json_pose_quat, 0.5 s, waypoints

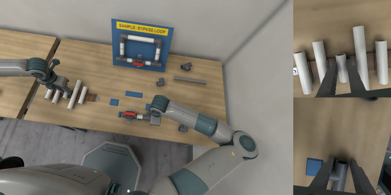R 432 -255 17, 0 -1 -100, -100 -9 0, 44. L 475 298 25, 0 0 -100, 8 -100 0, 24. Base. Camera 232 -206 819, 37 2 -93, 21 -98 6
{"right": {"position": [0.432, -0.255, 0.017], "rotation": [0.001, 0.738, -0.675, 0.003], "gripper": 0.044}, "left": {"position": [0.475, 0.298, 0.025], "rotation": [0.001, -0.999, -0.041, 0.000], "gripper": 0.024}, "base": [0.000, 0.000, 0.000]}

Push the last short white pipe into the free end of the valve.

{"right": {"position": [0.468, -0.272, 0.070], "rotation": [-0.008, 0.704, -0.710, -0.007]}, "left": {"position": [0.469, 0.264, 0.071], "rotation": [0.000, -0.993, -0.118, 0.000], "gripper": 0.000}, "base": [0.000, 0.000, -0.001]}
